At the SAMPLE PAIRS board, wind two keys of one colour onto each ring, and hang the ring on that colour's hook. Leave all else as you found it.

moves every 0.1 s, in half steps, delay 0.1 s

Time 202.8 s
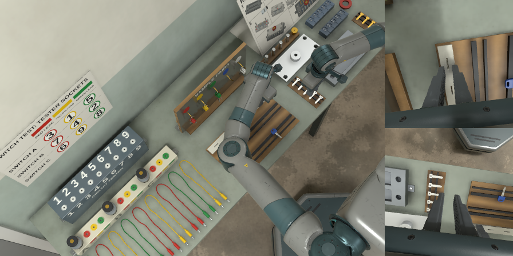C568 R577915449500600500430500429020e655862479 L527944452500600500571500430016e501867372

L499498497
hold
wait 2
L499498497500500500484
hold
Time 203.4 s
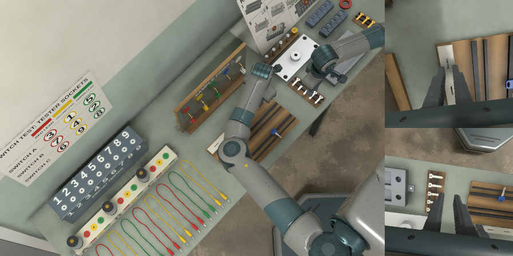C568 R577915449500600500430500429020e655862479 L527945452500600500571500430014e501867371

hold
hold
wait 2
L502484497
L502468497
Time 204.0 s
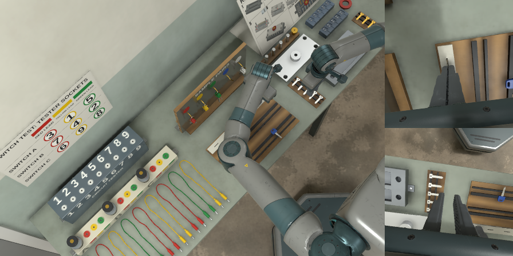C568 R577915449500600500430500429020e655862479 L527945452500600500571500430001e501867371

L499442497
L497418493e486454503
L490390479e468438490
R499498494 L482370459e451428476
